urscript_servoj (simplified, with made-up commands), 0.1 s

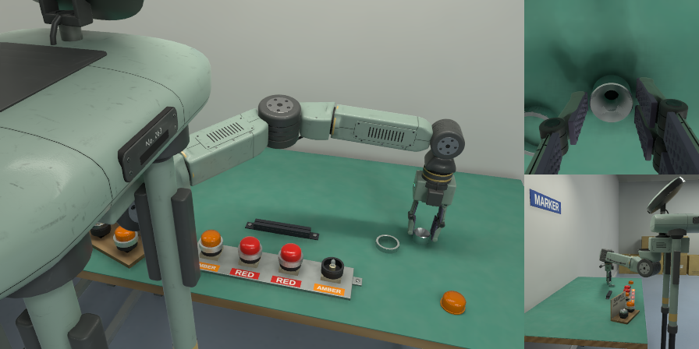R joints 32 98 99 59 79 87 -89, 550 -577 37, 0 0 -100, 0 -100 0, 42. Torso joints 605. Base. Camera -377 -400 716, 83 20 -52, 24 -97 1
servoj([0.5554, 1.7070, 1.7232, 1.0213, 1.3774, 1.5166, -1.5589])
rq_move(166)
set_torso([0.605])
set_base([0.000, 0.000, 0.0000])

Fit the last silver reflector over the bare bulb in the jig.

rq_move(195)
set_base([0.000, 0.000, -0.0001])
